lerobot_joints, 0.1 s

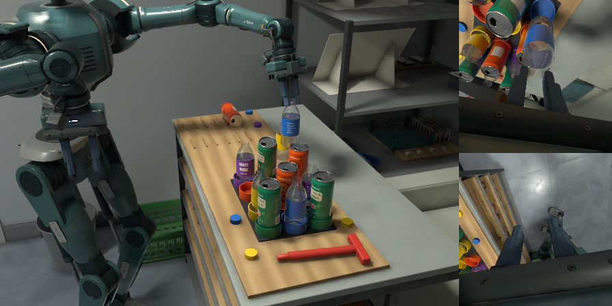R joints 131 86 -118 111 -83 101 -96, 360 -429 332, 0 0 -100, -85 -53 0, 36. L joints 96 27 -100 58 -76 67 -14, 653 169 278, 25 -24 -94, 68 73 0, 23. Torso joints 465. Base. Camera 888 -1073 763, -29 84 -46, 95 32 -2
{"right_j1.pos": 131.5, "right_j2.pos": 85.9, "right_j3.pos": -118.2, "right_j4.pos": 111.2, "right_j5.pos": -82.5, "right_j6.pos": 101.1, "right_j7.pos": -96.5, "right_grip.pos": 33, "left_j1.pos": 96.3, "left_j2.pos": 27.3, "left_j3.pos": -100.3, "left_j4.pos": 58.4, "left_j5.pos": -76.4, "left_j6.pos": 67.2, "left_j7.pos": -13.9, "left_grip.pos": 21, "t1.pos": 464.7, "forward.pos": 0.0, "left.pos": 0.0, "turn_left.pos": 0.0}

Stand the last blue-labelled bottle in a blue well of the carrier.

{"right_j1.pos": 131.5, "right_j2.pos": 85.9, "right_j3.pos": -118.2, "right_j4.pos": 111.3, "right_j5.pos": -82.5, "right_j6.pos": 101.1, "right_j7.pos": -96.4, "right_grip.pos": 33, "left_j1.pos": 91.5, "left_j2.pos": 27.1, "left_j3.pos": -101.0, "left_j4.pos": 58.4, "left_j5.pos": -78.3, "left_j6.pos": 62.0, "left_j7.pos": -14.7, "left_grip.pos": 18, "t1.pos": 464.7, "forward.pos": 0.0, "left.pos": 0.2, "turn_left.pos": 0.0}
